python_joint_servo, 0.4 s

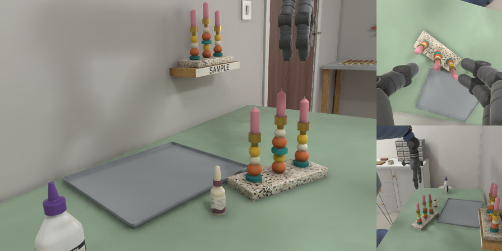R joints 147 55 -126 132 -80 31 74, 535 -330 304, -1 0 -100, 7 100 0, 70, tips 0 -47 176, 15 46 178, -15 46 178. Torso joints 474. Base. Camera 461 391 343, 40 -87 -27, -91 -41 -4
arm.servo_j([2.566, 0.956, -2.207, 2.304, -1.396, 0.545, 1.289])
arm.gripper.move(0.070)
arm.move_thumb(0.000, -0.047, 0.176)
arm.move_index(0.015, 0.046, 0.178)
arm.move_middle(-0.015, 0.046, 0.178)
torso.move(0.474)
base.move(0.000, 0.000, 0.000)

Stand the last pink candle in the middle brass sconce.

finish()
